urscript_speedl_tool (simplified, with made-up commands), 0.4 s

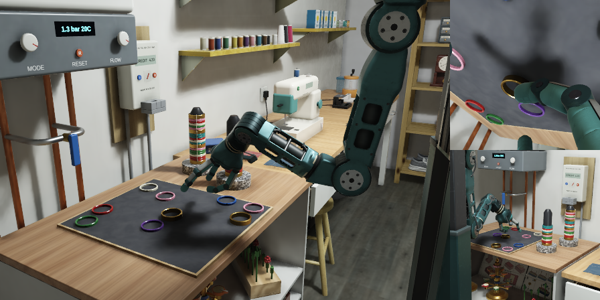R -44 442 1049, -44 89 7, 4 10 -99, 95, tips 0 -81 152, -2 -1 144, -73 42 153. Base. Camera 523, 0 30 96, 100 0 0

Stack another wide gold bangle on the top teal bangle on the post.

speedl(in_tool([-0.102, 0.117, 0.126, -0.07, -0.01, -0.12]), a=5)
rq_move(90)
set_thumb([0.000, 0.000, 0.000])
set_index([0.000, 0.000, 0.000])
set_middle([0.000, 0.000, 0.000])
set_base([0.000, 0.000, 0.000])
